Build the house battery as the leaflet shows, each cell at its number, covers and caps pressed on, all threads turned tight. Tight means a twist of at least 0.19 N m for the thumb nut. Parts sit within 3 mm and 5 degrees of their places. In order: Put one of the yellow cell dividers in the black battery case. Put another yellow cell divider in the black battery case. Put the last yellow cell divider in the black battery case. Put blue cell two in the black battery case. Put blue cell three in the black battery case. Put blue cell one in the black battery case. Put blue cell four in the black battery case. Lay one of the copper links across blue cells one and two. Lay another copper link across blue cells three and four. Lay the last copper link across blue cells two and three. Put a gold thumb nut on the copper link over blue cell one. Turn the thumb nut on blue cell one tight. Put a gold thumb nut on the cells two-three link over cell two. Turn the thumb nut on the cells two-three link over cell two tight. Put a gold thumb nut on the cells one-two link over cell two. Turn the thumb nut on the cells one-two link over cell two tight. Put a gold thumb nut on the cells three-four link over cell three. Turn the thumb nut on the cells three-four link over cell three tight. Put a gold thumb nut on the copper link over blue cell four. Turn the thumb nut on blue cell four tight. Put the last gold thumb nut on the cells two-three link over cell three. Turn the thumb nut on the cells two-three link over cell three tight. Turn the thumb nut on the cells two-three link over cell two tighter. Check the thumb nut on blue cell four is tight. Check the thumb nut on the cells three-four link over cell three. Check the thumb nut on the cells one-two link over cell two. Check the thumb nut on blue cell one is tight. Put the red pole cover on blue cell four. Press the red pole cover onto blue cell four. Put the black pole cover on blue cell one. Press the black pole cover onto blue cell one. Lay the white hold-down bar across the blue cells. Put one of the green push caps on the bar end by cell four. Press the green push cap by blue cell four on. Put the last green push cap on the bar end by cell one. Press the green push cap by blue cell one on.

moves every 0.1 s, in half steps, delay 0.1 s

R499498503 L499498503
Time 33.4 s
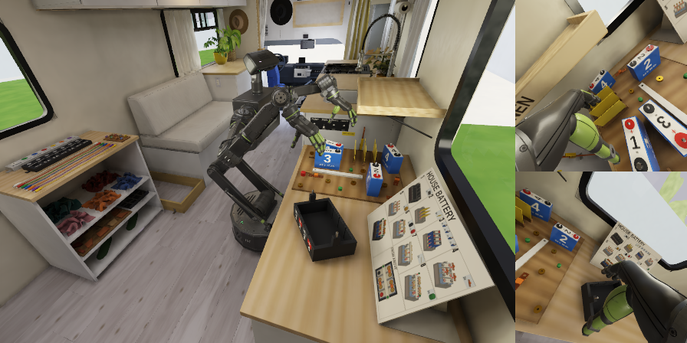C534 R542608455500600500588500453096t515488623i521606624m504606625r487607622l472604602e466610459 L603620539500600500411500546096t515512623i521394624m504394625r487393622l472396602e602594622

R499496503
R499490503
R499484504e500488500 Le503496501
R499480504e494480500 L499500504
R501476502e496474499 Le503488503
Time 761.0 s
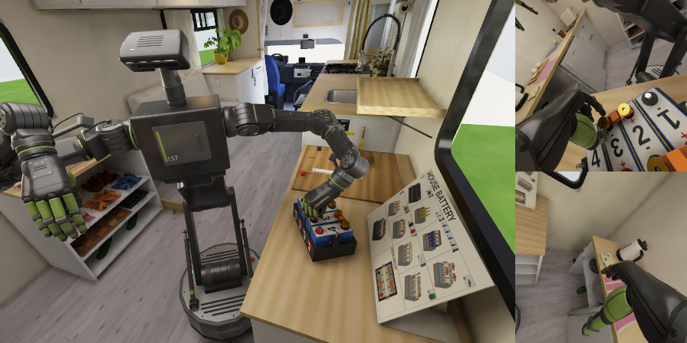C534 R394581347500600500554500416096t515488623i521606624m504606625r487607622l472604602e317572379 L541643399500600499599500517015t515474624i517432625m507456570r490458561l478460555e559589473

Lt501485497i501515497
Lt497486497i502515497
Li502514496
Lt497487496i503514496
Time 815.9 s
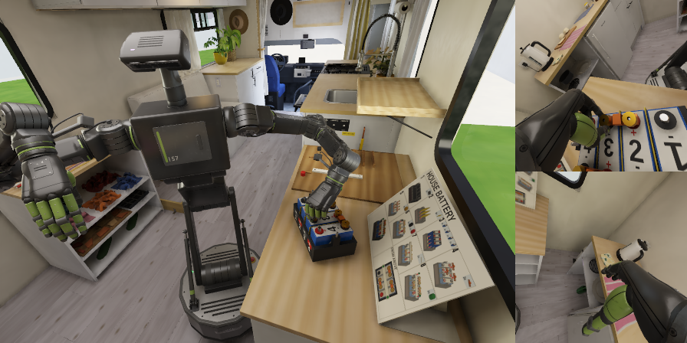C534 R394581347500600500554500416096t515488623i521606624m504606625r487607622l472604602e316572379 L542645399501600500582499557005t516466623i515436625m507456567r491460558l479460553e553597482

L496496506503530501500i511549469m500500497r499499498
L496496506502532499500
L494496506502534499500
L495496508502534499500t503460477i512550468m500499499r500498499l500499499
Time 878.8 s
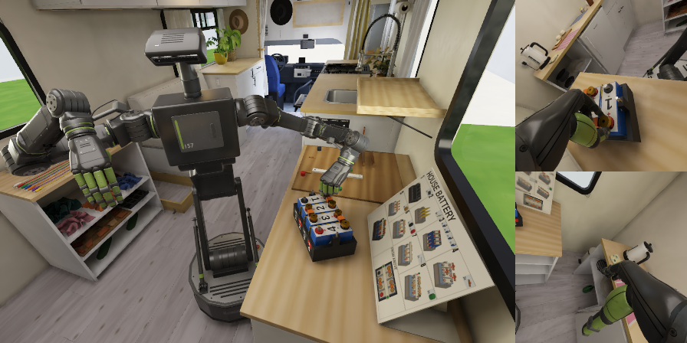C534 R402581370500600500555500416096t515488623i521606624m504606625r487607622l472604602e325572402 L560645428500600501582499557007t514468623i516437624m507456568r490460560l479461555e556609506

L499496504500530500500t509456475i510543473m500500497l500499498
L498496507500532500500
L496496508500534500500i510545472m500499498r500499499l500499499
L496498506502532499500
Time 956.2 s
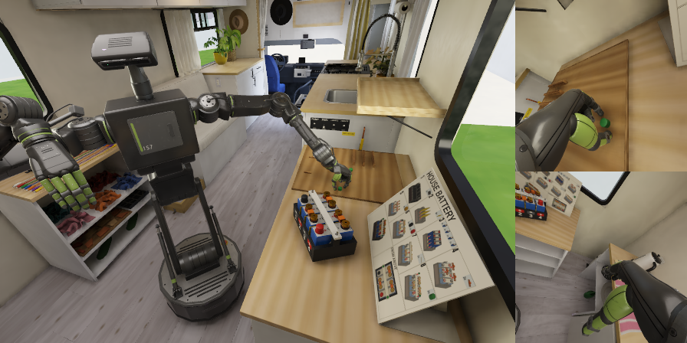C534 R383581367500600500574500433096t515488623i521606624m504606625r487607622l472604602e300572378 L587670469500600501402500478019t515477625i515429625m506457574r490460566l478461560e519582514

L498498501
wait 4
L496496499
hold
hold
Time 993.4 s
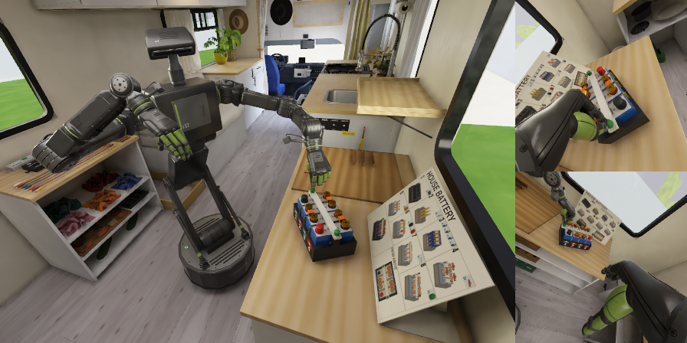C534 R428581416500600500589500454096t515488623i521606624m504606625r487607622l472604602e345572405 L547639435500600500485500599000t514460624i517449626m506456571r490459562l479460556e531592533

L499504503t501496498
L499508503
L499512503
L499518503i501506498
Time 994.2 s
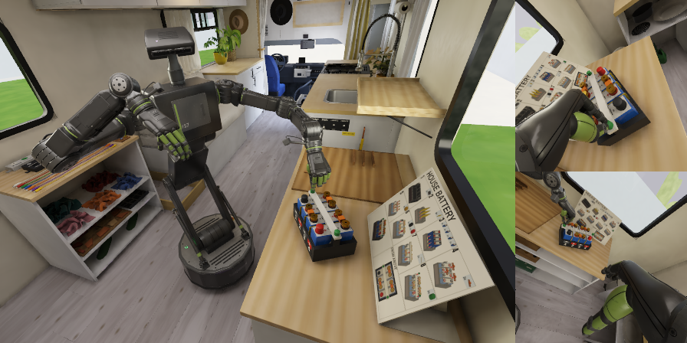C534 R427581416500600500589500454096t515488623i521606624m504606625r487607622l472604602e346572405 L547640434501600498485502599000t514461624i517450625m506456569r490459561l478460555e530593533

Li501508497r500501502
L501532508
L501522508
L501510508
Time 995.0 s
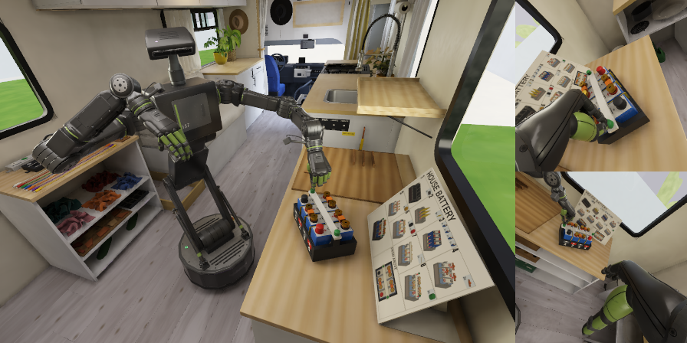C534 R428581416500600500589500455096t515488623i521606624m504606625r487607622l472604602e346572405 L547639434500600500485500599000t514460624i517450625m506456571r490460563l478461557e530592533

Lt502489497i501508497
Lt502488496i502510496m500500499
Lt502488496i502512496r500500499
Lt502487495i502513495
L498496501t503488496i502512495m500500498r500499498l501499498
Lt502496499i501504499m500500497r500500497
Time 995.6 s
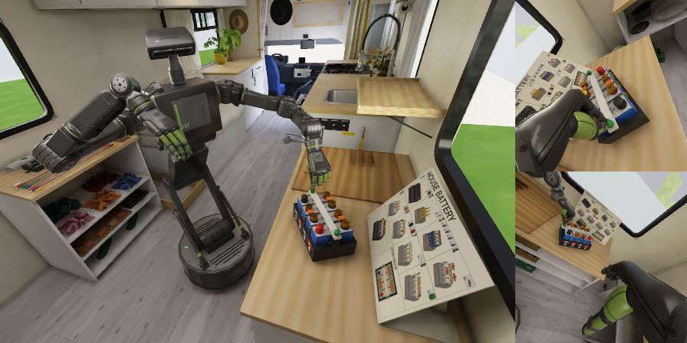C534 R428581416500600500589500454096t515488623i521606624m504606625r487607622l472604602e345572405 L547639435500600500485500599000t513458624i517449625m506456570r490460562l478461557e531592533

Lt502497499r500499498
L498498501t502497498l500500499
Li501504498
Lt501496498
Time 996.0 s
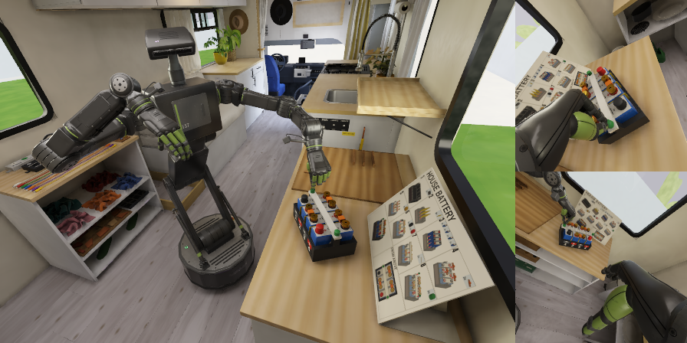C534 R428581416500600500589500454096t515488623i521606624m504606625r487607622l472604602e345572405 L547639434500600500485500599000t514460624i517449626m506456567r490459560l479460554e530592533

Lt501499499i500499500m500500502r500500501l500500501
L499500503t501507500i499488502m500500504r500500502l501501502
Lt501513500i498478502m500500506r499500504l501502503
Lt501513500i498480501m500500505l501502503
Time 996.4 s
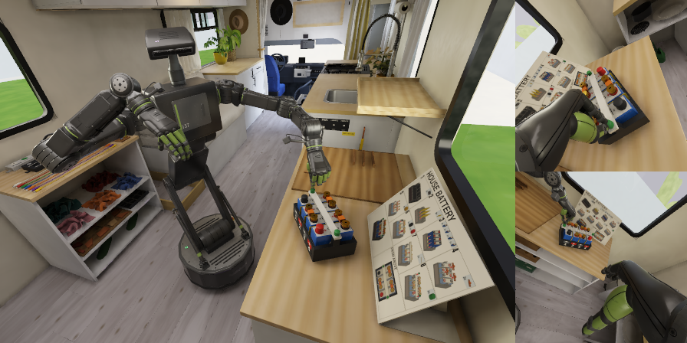C534 R428581416500600500589500454096t515488623i521606624m504606625r487607622l472604602e345572405 L547639434500600500485500599000t514463624i518450625m506457569r490459561l479460555e530592533

Lt500509500i499489498r500500502l500500502
Lr500500502
Lt500501500i499499499l500499501
Li499499500l500500501
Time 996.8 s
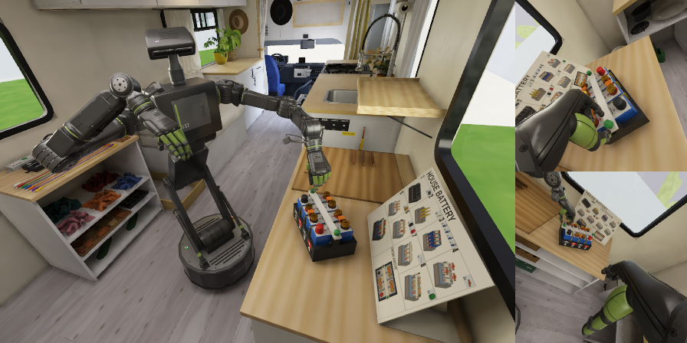C534 R428581416500600500589500454096t515488623i521606624m504606625r487607622l472604602e345572405 L547639434500600500485500599016t515475624i516431625m506457574r490459564l479461558e530592533

L498502501t500499500r500501501l500500501
L498506501
L499512503
L499516503
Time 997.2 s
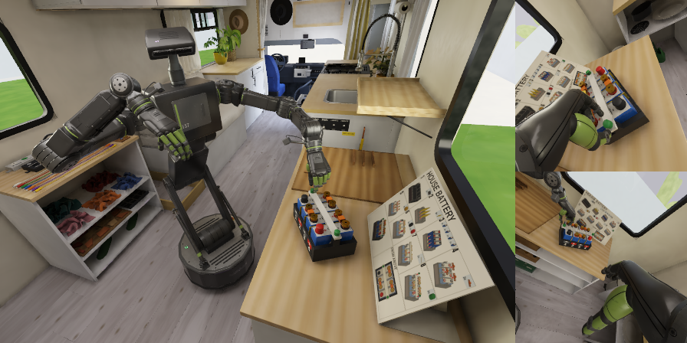C534 R428581416500600500589500454096t515488623i521606624m504606625r487607622l472604602e345572405 L547641434500600500485500599016t515475624i515430625m506457574r490460566l478461559e530593533

L499516503
L499510503
hold
hold
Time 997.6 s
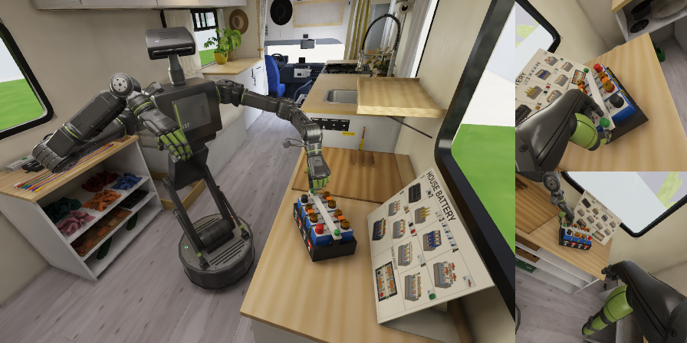C534 R428581416500600500589500454096t515488623i521606624m504606625r487607622l472604602e345572405 L547644434500600500485500599016t515475624i515431625m506457574r490460566l478461559e530594533

Lt500498500i500502500
Lt500496500i500504500
hold
Lt500497500i500504500
Lt500497500i500504500
Lt500497500i500504500
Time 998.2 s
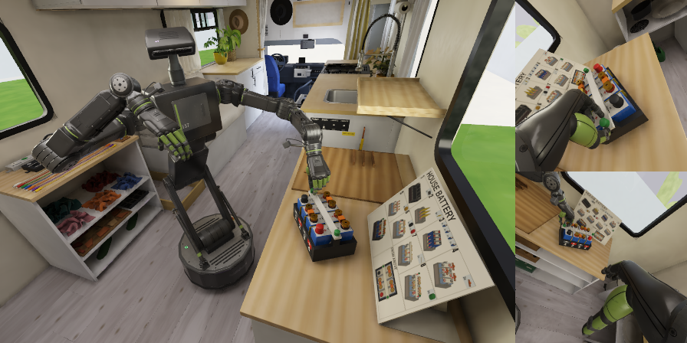C534 R428581416500600500589500454096t515488623i521606624m504606625r487607622l472604602e345572405 L547644434500600500485500599010t515471624i515435626m507457574r490460566l478461559e530594533

Lt500497500i500504500
Lt500497500i501504500
Lt500497500i501505500
Lt500496499i501506498
Lt501489496i502513495m500500497r500500497l501499498
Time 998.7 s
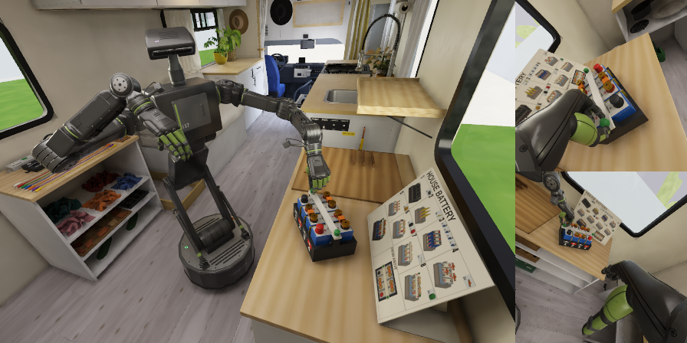C534 R428581416500600500589500454096t515488623i521606624m504606625r487607622l472604602e345572405 L547643434500600500485500599005t515468624i516439626m506457574r490460566l478461559e530594533

Lt502482493i503519492
Lt502482493m500500497r500500497l501500497
L499498503i503519493m500500497r500500497l501500498
Lm500500497l500500498
Lm500500497r500500497l500500498
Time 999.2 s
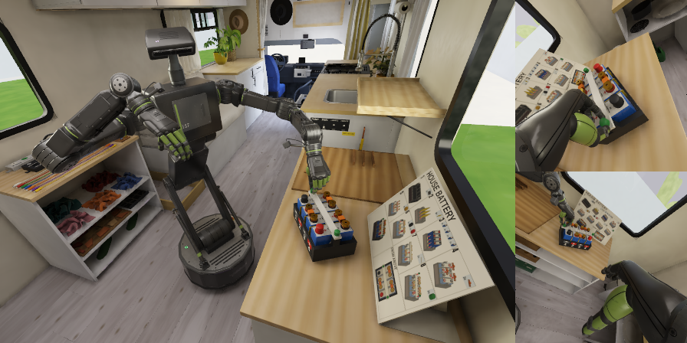C534 R428581416500600500589500454096t515488623i521606624m504606625r487607622l472604602e345572405 L547644434500600500485500599003t516466623i516440625m507456570r490460562l479461556e530594533

Lm500500497r500500497l500500498
hold
L499496503m500500497r500499497l500499498
hold
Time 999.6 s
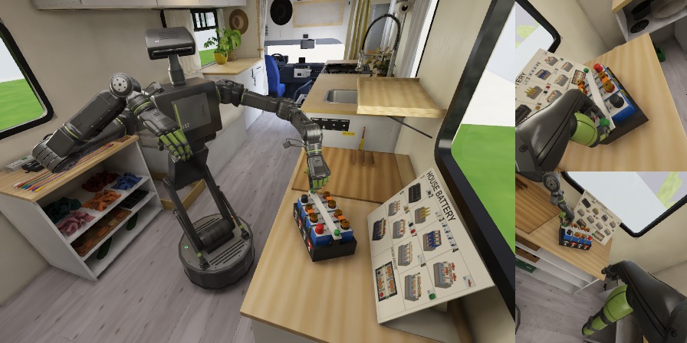C534 R428581416500600500589500454096t515488623i521606624m504606625r487607622l472604602e345572405 L547644434500600500485500599003t516466623i516440625m507456566r490460559l479460553e530594533

Lm500500497l500499498
L499494503
Lm500499498r500499499l500499499
hold
hold
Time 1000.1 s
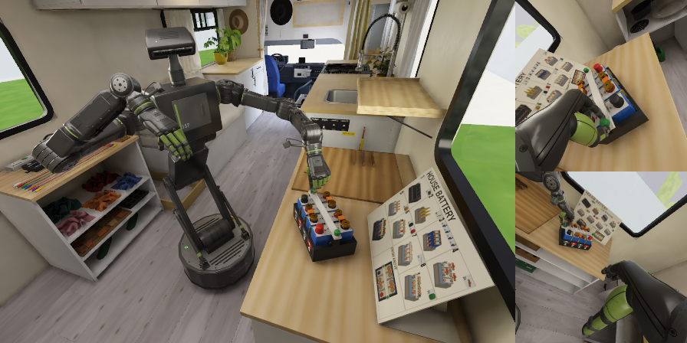C534 R428581416500600500589500454096t515488623i521606624m504606625r487607622l472604602e345572405 L547644434500600500485500599004t516466624i516440625m507455563r490458556l478458551e530594533

Lt501489497i502512496
Lt500498500i500502500
Lt500502500i500498500
Lt500503500i500496500
Lt500506499i500494499m500500502r500501502l500501501
Lt500506500i500494499m500502504r500503503l500502504
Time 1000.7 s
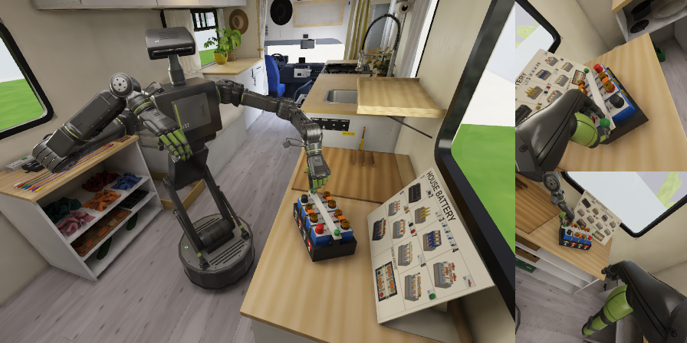C534 R428581416500600500589500454096t515488623i521606624m504606625r487607622l472604602e345572405 L547643434500600500485500599010t515470624i515436625m507455563r490459557l478459552e530594533

Lt500504501i500496500m500501507r500501506l500501503
L498498501l501502503
Lm499500506r500500503l501501504
Li500501500m499500505r500500502
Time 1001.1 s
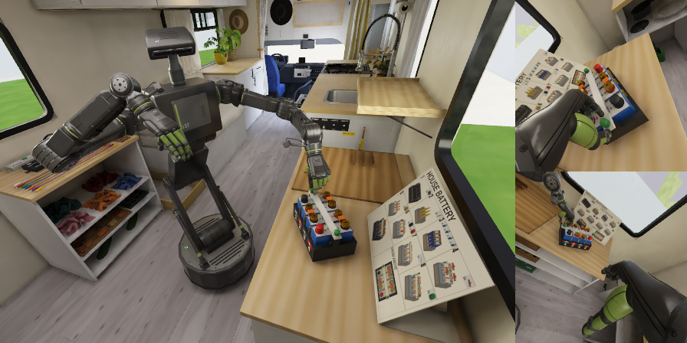C534 R428581416500600500589500454096t515488623i521606624m504606625r487607622l472604602e345572405 L547643434500600500485500599016t515474625i515431625m507457570r490460562l479461556e530594533

L499496503m500500503r500500502l500499503
L499490503m500500502r500500502l500500502
L499474503r500500502
L499442503
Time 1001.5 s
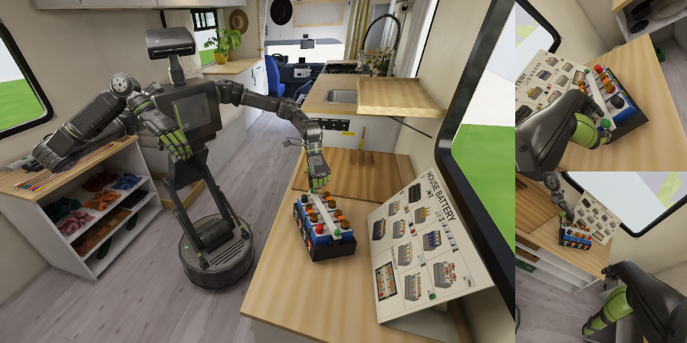C534 R428581416500600500589500454096t515488623i521606624m504606625r487607622l472604602e345572405 L547641434500600500485500599015t515474625i516432625m506457574r490460565l478461559e530593533

L501430502e507468495
L499456503e505476496
hold
hold
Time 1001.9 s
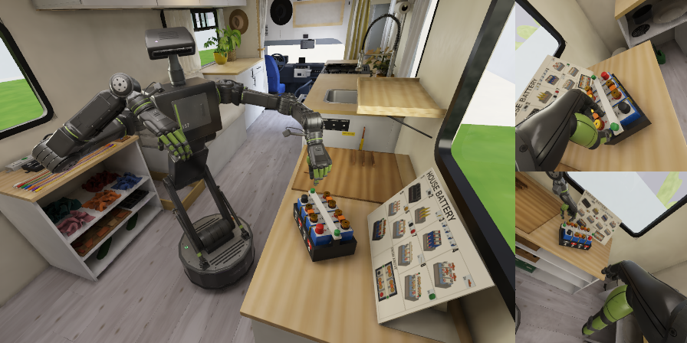C534 R428581416500600500589500454096t515488623i521606624m504606625r487607622l472604602e346572405 L546632434500600500485500599015t515474625i516432625m506457574r490460566l479461559e531589533

hold
L501474502t500509500i500491500
L499448503t500521500i500479500
L499424503t500532500i500469500
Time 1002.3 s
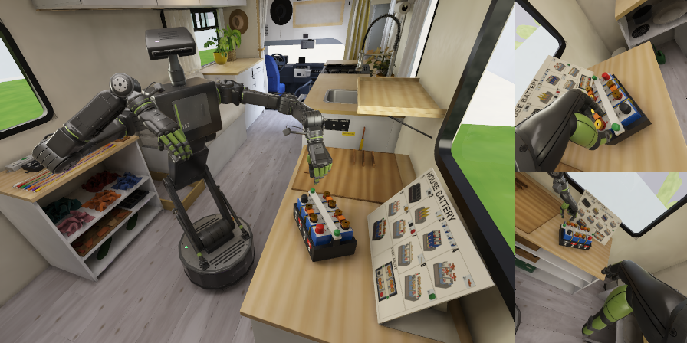C534 R428581416500600500589500454096t515488623i521606624m504606625r487607622l472604602e346572405 L547628434500600500485500599022t515479625i516427625m506457574r490460566l479461559e531588533

L499412503t500530498i500473499
L498406501i500483497
L498408501i500494498
L498422501
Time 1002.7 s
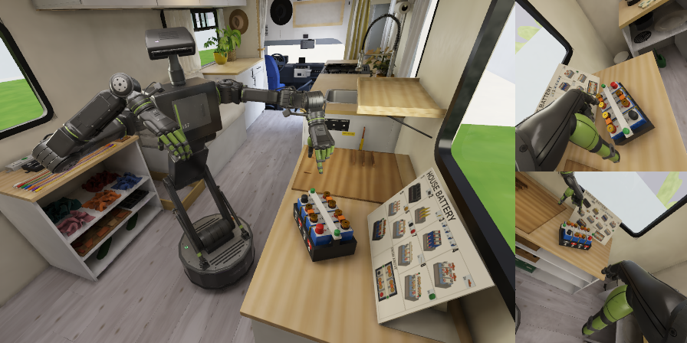C534 R428581416500600500589500454096t515488623i521606624m504606625r487607622l472604602e346572405 L547610434500600500485500599069t515511623i515398625m506457574r490460566l479461559e532581531

L499438503e498464490
L499466503
hold
L499500503
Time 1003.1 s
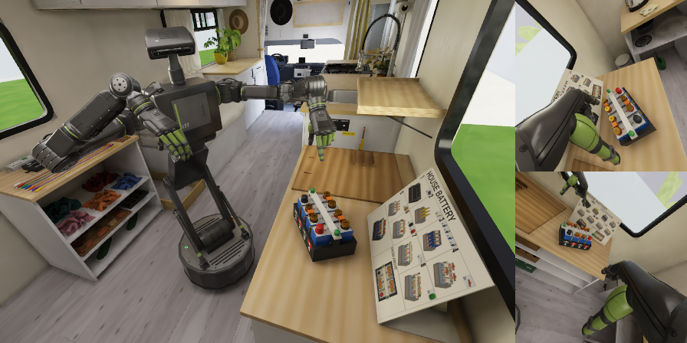C534 R428581416500600500589500454096t515488623i521606624m504606625r487607622l472604602e345572405 L547599434500600500485500599070t515512623i515397625m506457574r490460566l479461559e532574529

hold
hold
hold
hold
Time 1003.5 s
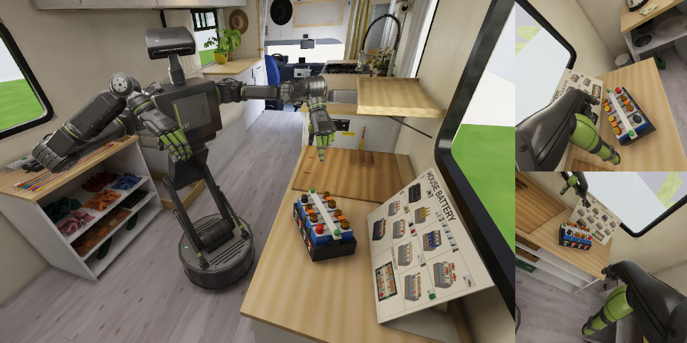C534 R428581416500600500589500454096t515488623i521606624m504606625r487607622l472604602e345572405 L547599434500600500485500599070t515512623i515397625m506457574r490460566l479461559e532574529

hold
hold
hold
hold
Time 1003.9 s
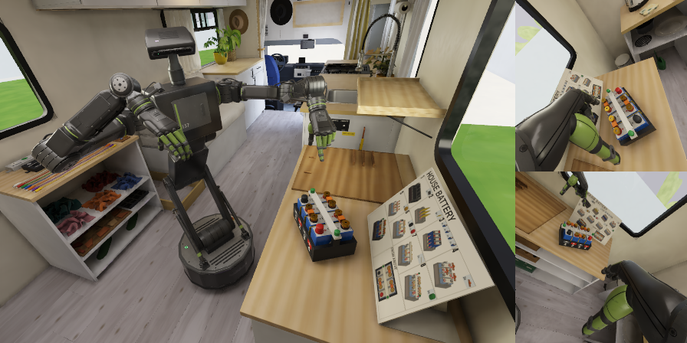C534 R428581416500600500589500454096t515488623i521606624m504606625r487607622l472604602e345572405 L547599434500600500485500599070t515512623i515397625m506457574r490460566l479461559e532574529

done
